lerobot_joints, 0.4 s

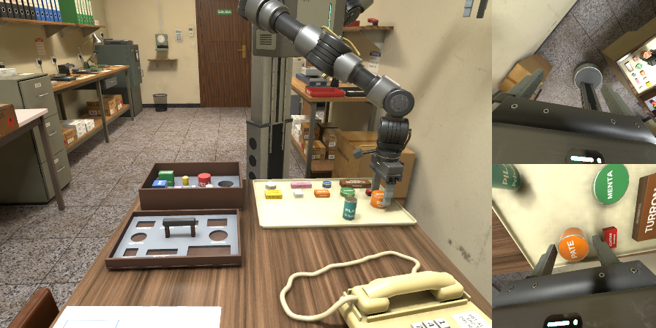R joints 67 3 -111 33 -59 5 -111, 606 -179 38, 0 0 -100, -83 56 0, 68. L joints 142 31 -140 86 -77 44 130, 538 377 567, 0 0 -100, 0 -100 0, 110. Torso joints 912. Base. Camera 1045 -1031 489, -74 56 -37, 60 80 0
{"right_j1.pos": 67.2, "right_j2.pos": 3.3, "right_j3.pos": -111.3, "right_j4.pos": 32.5, "right_j5.pos": -58.6, "right_j6.pos": 5.4, "right_j7.pos": -110.5, "right_grip.pos": 62, "left_j1.pos": 142.2, "left_j2.pos": 31.1, "left_j3.pos": -140.0, "left_j4.pos": 86.1, "left_j5.pos": -77.2, "left_j6.pos": 43.6, "left_j7.pos": 130.3, "left_grip.pos": 100, "t1.pos": 912.2, "forward.pos": 0.0, "left.pos": 0.0, "turn_left.pos": 0.0}

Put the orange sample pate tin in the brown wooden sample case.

{"right_j1.pos": 67.3, "right_j2.pos": 3.3, "right_j3.pos": -111.3, "right_j4.pos": 32.7, "right_j5.pos": -58.7, "right_j6.pos": 5.3, "right_j7.pos": -110.5, "right_grip.pos": 39, "left_j1.pos": 142.2, "left_j2.pos": 31.1, "left_j3.pos": -140.0, "left_j4.pos": 86.1, "left_j5.pos": -77.2, "left_j6.pos": 43.6, "left_j7.pos": 130.3, "left_grip.pos": 100, "t1.pos": 912.2, "forward.pos": 0.0, "left.pos": 0.0, "turn_left.pos": 0.0}
